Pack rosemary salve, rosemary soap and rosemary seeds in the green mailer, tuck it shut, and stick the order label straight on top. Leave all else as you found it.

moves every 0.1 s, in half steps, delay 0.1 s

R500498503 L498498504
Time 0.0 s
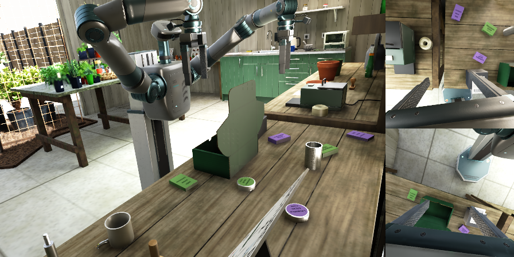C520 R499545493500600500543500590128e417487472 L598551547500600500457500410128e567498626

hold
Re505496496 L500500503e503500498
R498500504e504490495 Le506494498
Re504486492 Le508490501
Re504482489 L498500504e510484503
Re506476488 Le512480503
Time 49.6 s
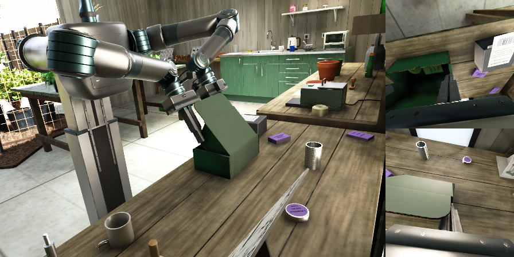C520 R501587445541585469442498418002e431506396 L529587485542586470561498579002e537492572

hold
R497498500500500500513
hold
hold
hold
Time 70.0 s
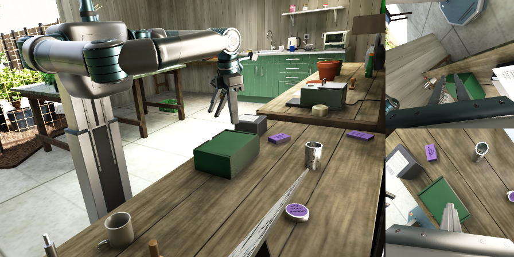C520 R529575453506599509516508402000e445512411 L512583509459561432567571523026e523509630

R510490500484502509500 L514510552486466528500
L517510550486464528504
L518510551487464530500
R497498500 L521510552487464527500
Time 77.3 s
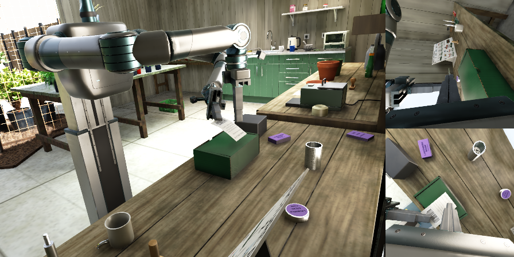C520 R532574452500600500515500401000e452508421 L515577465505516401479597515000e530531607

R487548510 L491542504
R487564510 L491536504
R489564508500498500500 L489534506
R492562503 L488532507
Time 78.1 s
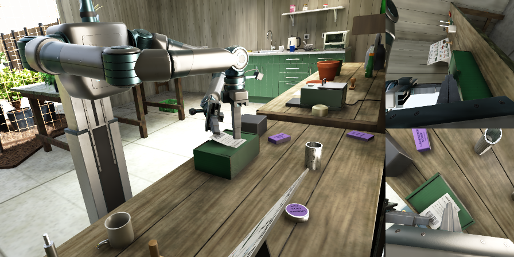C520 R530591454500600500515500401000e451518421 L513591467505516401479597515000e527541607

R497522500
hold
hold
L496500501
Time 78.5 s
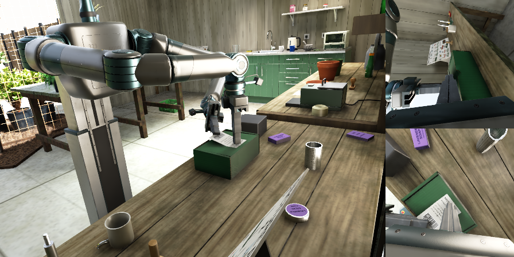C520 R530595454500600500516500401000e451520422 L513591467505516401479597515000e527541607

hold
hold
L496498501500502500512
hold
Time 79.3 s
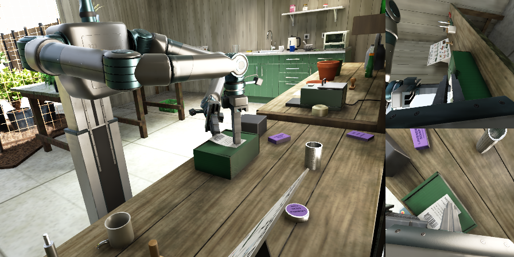C520 R530595454500600500516500401000e451520422 L513591467504516401479597515012e527541607

R496504501 L496490545
R494492502 L499486566
R488478507 L505476574
R467476522 L518466581500500500500
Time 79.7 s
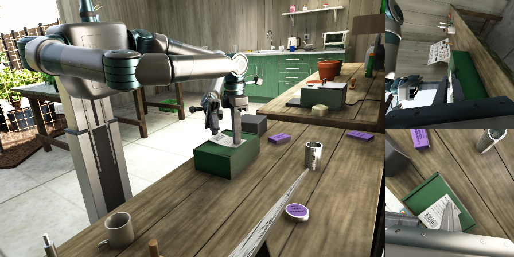C520 R530594455500600500515500401000e451520421 L513590475504517401479597515012e525539613

R449482532 L533454588500500500516
R450502530 L541446592
R467518519 L546444596500500500540
R486524508 L547442594500500500531
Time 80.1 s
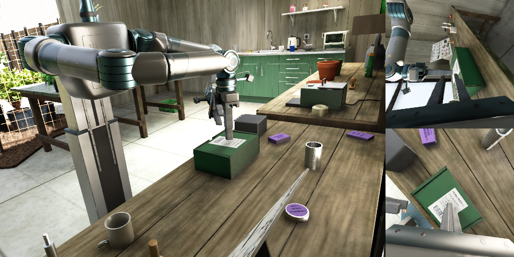C520 R523593459500600499516499401000e449519418 L519582490504517402479597515042e519531629

R494520502 L546446593500500500521
R497510500 L538452579
L528464561
L515478534
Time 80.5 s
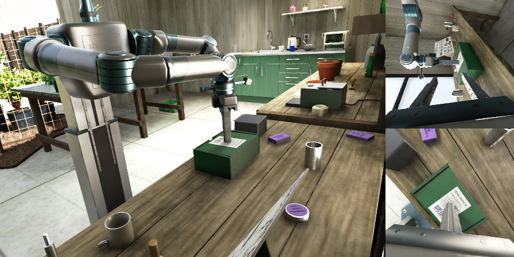C520 R522595460500600499515499401000e448521417 L527573506505517402479597516077e512519643

L506490515
hold
hold
hold
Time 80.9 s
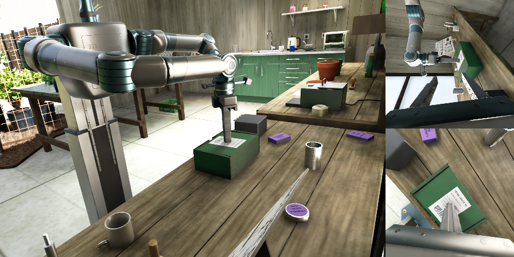C520 R522595460500600500515500401000e448521417 L529572509505517402479597516077e510516646

hold
hold
L499498498
L500498497
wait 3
R494490502
R488478507
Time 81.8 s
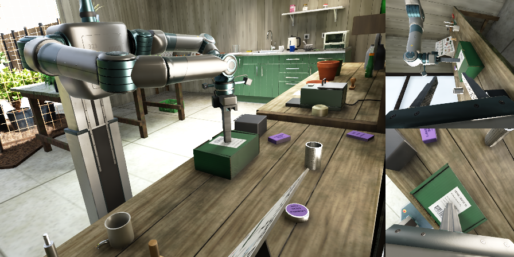C520 R522595460500600500515500401000e448521417 L529572509505517402479597515077e510516646

R468476521
R449484532
R451504531
R467518519
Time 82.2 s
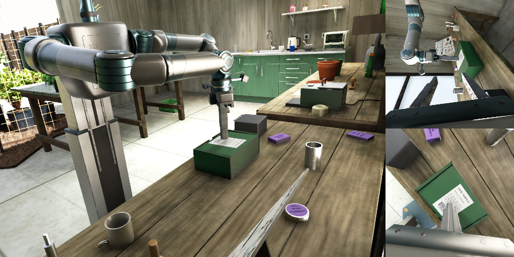C520 R518592463500600500515500401000e447520415 L529572509505517402479597515077e510516646

R486522508
R494520502
hold
hold
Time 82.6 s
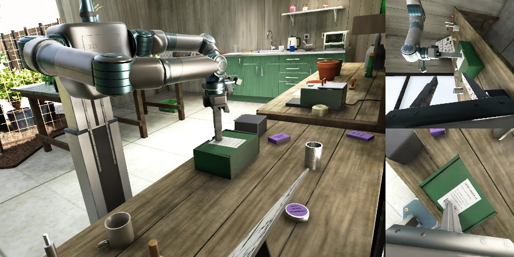C520 R515595465500600499515499401000e446522415 L529572509505517402479597515077e510516646

hold
hold
R496480501
R494452499
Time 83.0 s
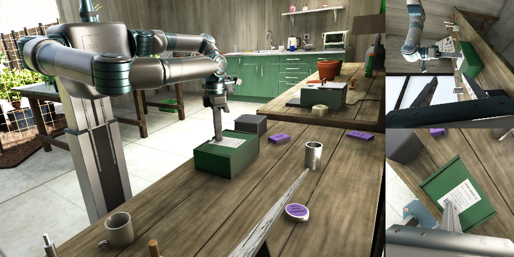C520 R515595465500600499515499401000e446522415 L529572509505517402479597515077e510516646

R488424491
R476416478
R456424460
R440434442500500500520
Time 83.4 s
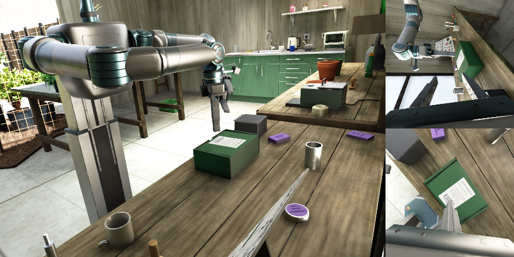C520 R512584463500600500516500401000e445516412 L529572509505517402479597515077e510516646

R430442430
R426444423501500502540
R424444424501500502537
R424448427501500502531
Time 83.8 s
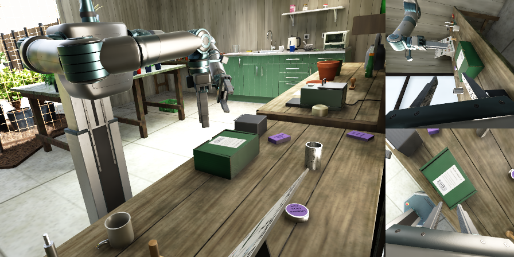C520 R501574451501600500515500401057e435510400 L529572509505517402479597516077e510516646

R435454439
R449464451
R469478471
hold
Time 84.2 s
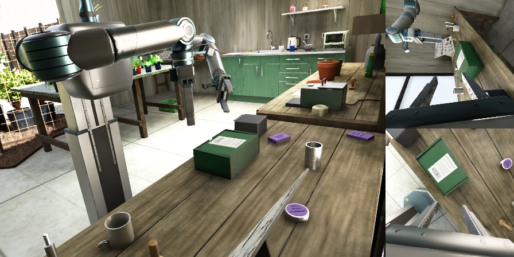C520 R491566441501600500515500401077e424506390 L529572509505517402479597515077e510516646

hold
hold
hold
hold
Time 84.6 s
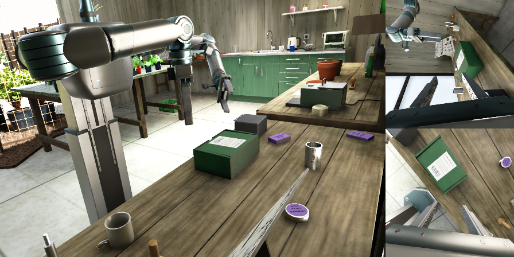C520 R490566440500600500515500401077e422505389 L529572509505517402479597515077e510516646

hold
hold
hold
hold
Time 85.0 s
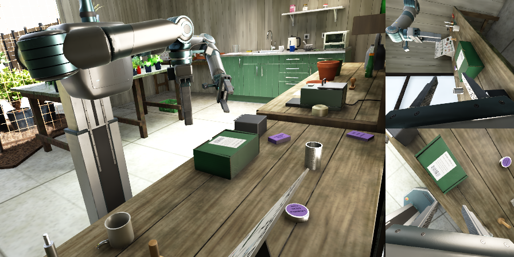C520 R490566440500600500515500401077e422505389 L529572509505517402479597515077e510516646

hold
hold
hold
hold
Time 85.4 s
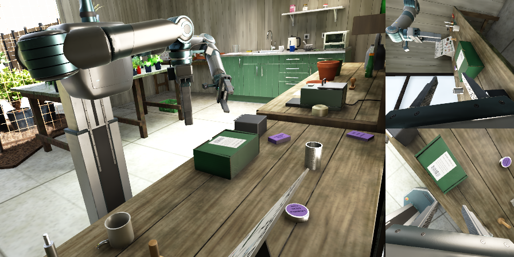C520 R490566440500600500515500401077e422505389 L529572509505517402479597515077e510516646

done
